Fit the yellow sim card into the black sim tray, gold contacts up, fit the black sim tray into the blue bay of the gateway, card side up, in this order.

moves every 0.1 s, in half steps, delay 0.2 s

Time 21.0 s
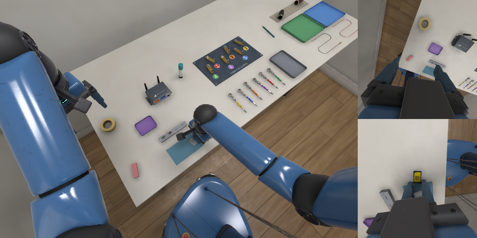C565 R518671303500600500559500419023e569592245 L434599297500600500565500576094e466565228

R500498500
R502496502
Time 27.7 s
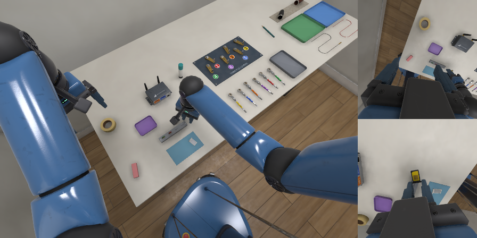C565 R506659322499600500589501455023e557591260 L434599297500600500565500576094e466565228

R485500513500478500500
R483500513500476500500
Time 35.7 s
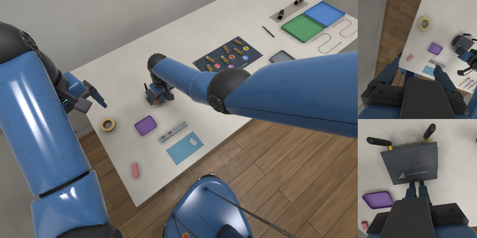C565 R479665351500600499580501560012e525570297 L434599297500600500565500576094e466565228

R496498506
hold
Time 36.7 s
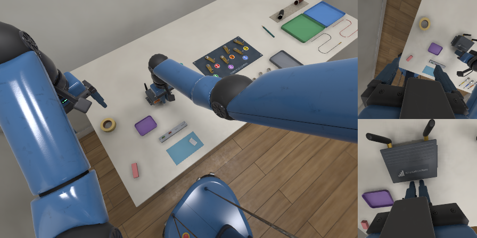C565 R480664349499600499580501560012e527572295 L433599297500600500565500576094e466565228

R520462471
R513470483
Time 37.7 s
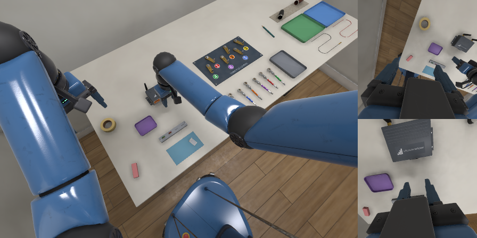C565 R486655341499600499580501560040e538583282 L434599297500600500565500576094e466565228

hold
hold
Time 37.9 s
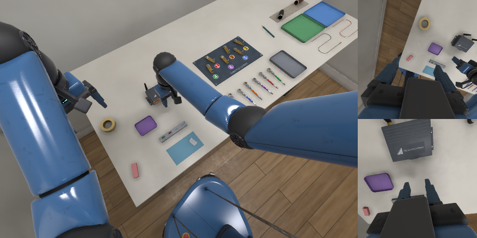C565 R486655341499600499580501560040e538583282 L434599297500600500565500576094e466565228

hold
hold
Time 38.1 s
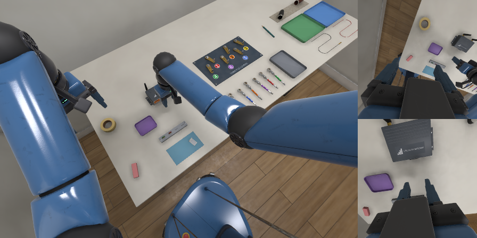C565 R486655341499600499580501560040e538583282 L434599297500600500565500576094e466565228

hold
hold
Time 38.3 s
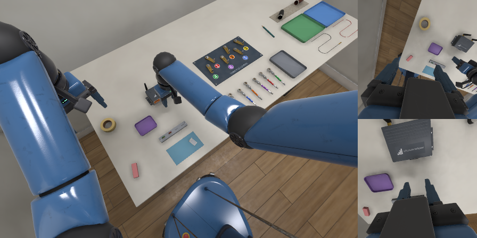C565 R486655341499600499580501560040e538583282 L434599297500600500565500576094e466565228

hold
hold
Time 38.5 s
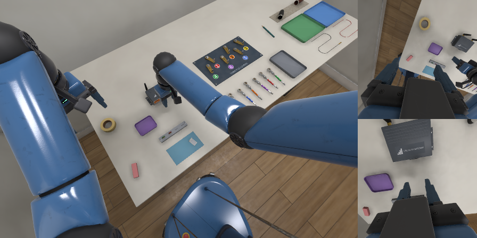C565 R486655341499600499580501560040e538583282 L434599297500600500565500576094e466565228

hold
hold
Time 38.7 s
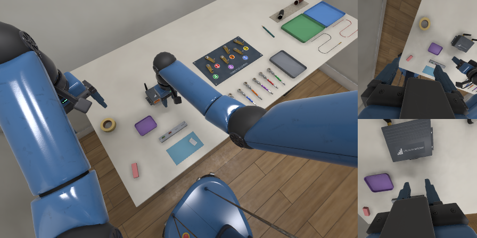C565 R486655341499600499580501560040e538583282 L434599297500600500565500576094e466565228

done
